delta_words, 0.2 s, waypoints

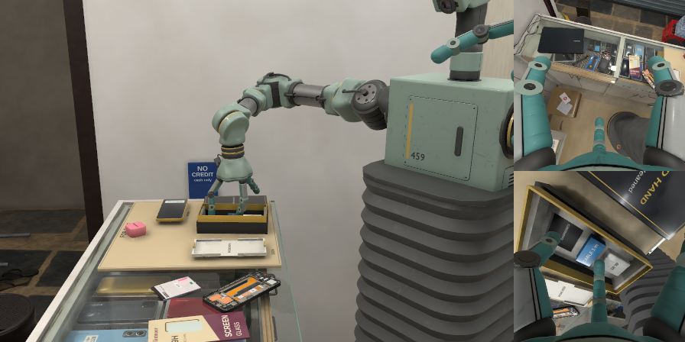R -53 496 1292, 6 100 -1, 100 -6 4, 111, tips 0 -70 148, 98 56 127, -7 4 147. L 277 81 601, -75 65 -16, -53 -43 73, 142, tips 0 82 147, 71 -41 147, -71 -41 147. Base. Camera 552, 0 29 96, 100 0 0

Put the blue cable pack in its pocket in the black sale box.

R left 9 down 5 away 1 tipaway 0 open 3t500496499i500501500m500500500 L near 1 tipaway 0 B500500500
